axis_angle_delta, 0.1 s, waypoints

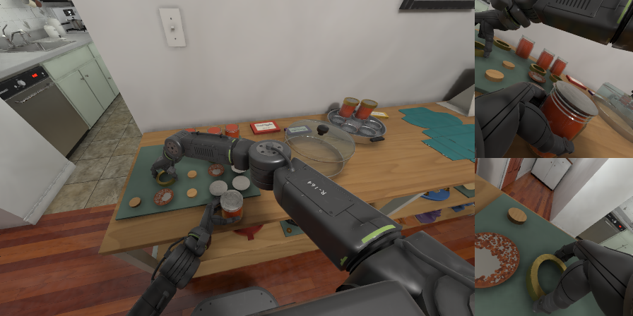R 567 184 784, 0 0 -100, 34 94 0, 68, tips 13 1 105, 20 81 106, 5 81 105, -8 34 51, -17 33 47. L 376 -43 808, 25 -92 -29, -97 -26 0, 65, tips 13 -2 105, 17 -82 106, 3 -78 105, -11 -78 103, -23 -77 91. Base. Head -11 45. Camera 133 -15 1280, 69 -14 -71, -19 -98 0

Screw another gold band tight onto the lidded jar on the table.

right position: -0.1 -0.2 0.6; rotation: 0.07 -0.77 -0.63 0.7; gripper: 5.4; thumb: 0.2 3.5 -0.3; index: -0.1 -1.9 0.1; middle: 0.0 -1.9 -0.2; ring: 0.0 0.0 0.0; little: 0.0 0.0 -0.2
left position: 0.0 0.0 0.0; rotation: 0.76 0.56 -0.33 0.1; gripper: 4.9; thumb: 0.1 -3.6 -0.6; index: 0.0 1.3 0.2; middle: 0.0 1.3 -0.1; ring: 0.0 0.4 0.0; little: 0.0 0.0 0.0
base: 0.0 0.0 0.0
head: 0.4 0.0
